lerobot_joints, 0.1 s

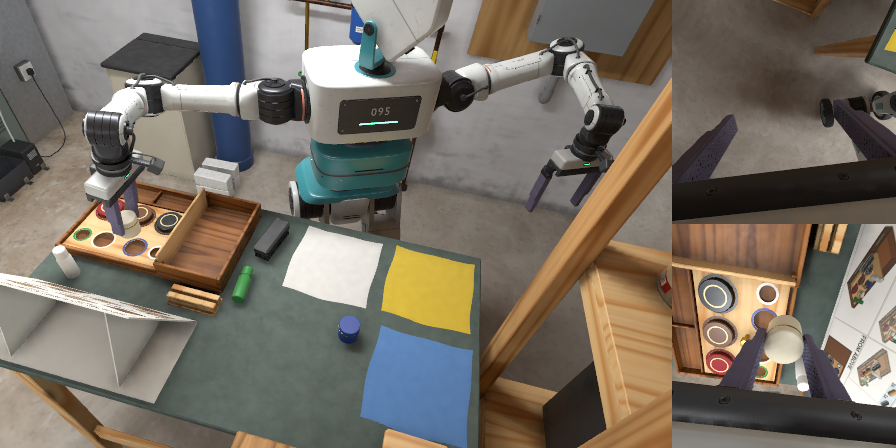R joints 95 104 -76 103 -96 113 -68, 256 -609 174, -7 -15 -99, 90 -44 0, 47. L joints 12 106 -7 113 106 -89 21, 341 452 152, 0 0 -100, 0 -100 0, 128. Torso joints 344. Base. Camera 996 -343 898, -66 20 -73, 22 97 7
{"right_j1.pos": 95.5, "right_j2.pos": 104.2, "right_j3.pos": -75.6, "right_j4.pos": 102.9, "right_j5.pos": -96.2, "right_j6.pos": 113.3, "right_j7.pos": -68.2, "right_grip.pos": 37, "left_j1.pos": 11.7, "left_j2.pos": 105.7, "left_j3.pos": -6.8, "left_j4.pos": 113.4, "left_j5.pos": 106.2, "left_j6.pos": -88.6, "left_j7.pos": 20.8, "left_grip.pos": 100, "t1.pos": 343.6, "forward.pos": 0.0, "left.pos": 0.0, "turn_left.pos": 0.0}

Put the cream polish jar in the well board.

{"right_j1.pos": 89.9, "right_j2.pos": 108.3, "right_j3.pos": -72.2, "right_j4.pos": 100.6, "right_j5.pos": -96.5, "right_j6.pos": 110.4, "right_j7.pos": -74.2, "right_grip.pos": 33, "left_j1.pos": 11.7, "left_j2.pos": 105.6, "left_j3.pos": -7.4, "left_j4.pos": 113.6, "left_j5.pos": 105.8, "left_j6.pos": -88.1, "left_j7.pos": 20.8, "left_grip.pos": 100, "t1.pos": 347.0, "forward.pos": 0.0, "left.pos": 0.0, "turn_left.pos": 0.0}
